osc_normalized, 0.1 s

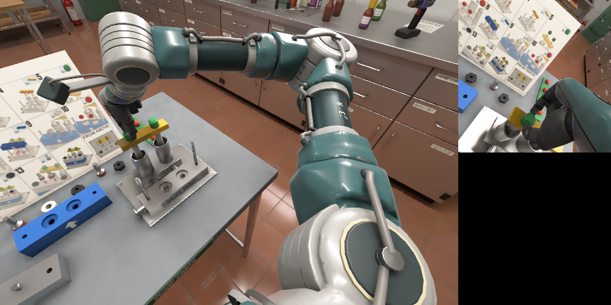R 507 -158 1027, -1 5 -100, 100 -1 -1, 10, tips 16 30 125, 15 64 126, 7 45 63, -10 43 56, -22 42 51. Base. Head -47 49. Camera 106 -61 1346, 45 -48 -75, -73 -69 0

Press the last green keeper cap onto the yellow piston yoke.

[0.000, 0.000, 0.000, 0.000, 0.000, 0.000, 0.73, 0.000, -0.014, 0.000, 0.005, 0.014, 0.000, 0.000, 0.000, 0.000, 0.000, 0.000, 0.000, 0.000, 0.000, 0.000, 0.000, 0.000, 0.000, 0.000, 0.000]
